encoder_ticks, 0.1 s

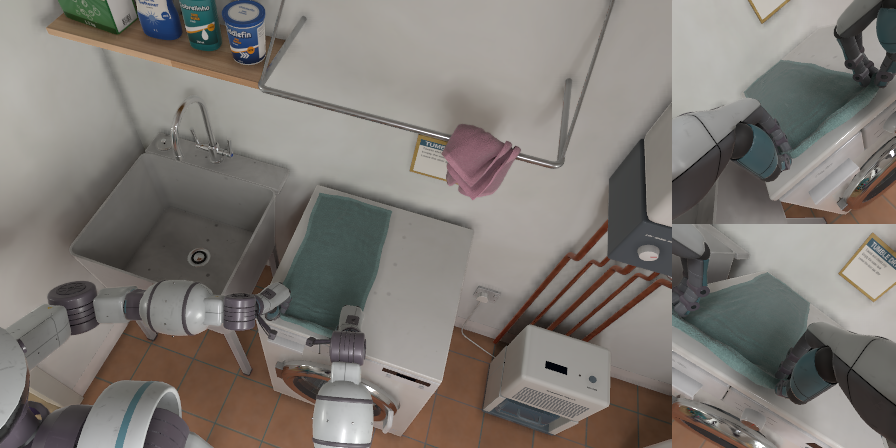R joints -13 38 32 121 40 -67 12, 447 -572 888, 4 0 -100, 97 -23 4, 0, tips 21 43 154, 30 64 155, 6 63 154. L joints 67 -2 -86 97 18 -83 66, 504 -362 892, 4 -1 -100, -88 47 -4, 0, tips 22 -49 151, 30 -69 152, 6 -69 152. Torso joints 537. Camera -98 -508 2265, 56 -1 -83, 3 -100 4
1896,2480,2408,3423,2502,1284,2183,0,21,43,154,30,64,155,6,63,154,2812,2021,1067,3150,2249,1107,2804,0,22,-49,151,30,-69,152,6,-69,152,537

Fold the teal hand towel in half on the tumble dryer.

1896,2495,2427,3442,2519,1256,2194,0,24,71,143,29,45,147,7,56,150,2851,2020,1059,3168,2286,1092,2823,0,24,-67,144,30,-60,149,6,-66,151,537
